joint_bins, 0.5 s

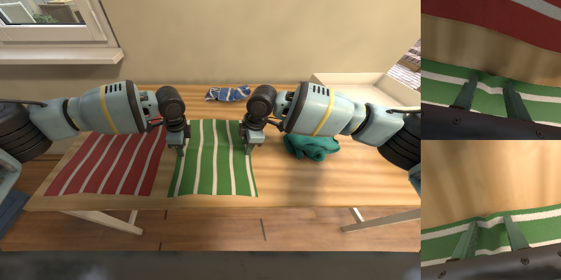R joints 114 31 -92 94 84 -85 -27, 538 -140 814, 0 1 -100, -100 0 0, 42. L joints 117 27 -96 93 86 -83 -24, 532 110 814, 0 0 -100, 100 -1 0, 42. Torso joints 353. Base. Head 0 50. Camera 208 0 1250, 64 0 -77, 0 -100 0

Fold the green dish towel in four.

128 128 128 129 128 128 129 87 128 128 129 129 128 127 128 86 128 128 128 128 128 128
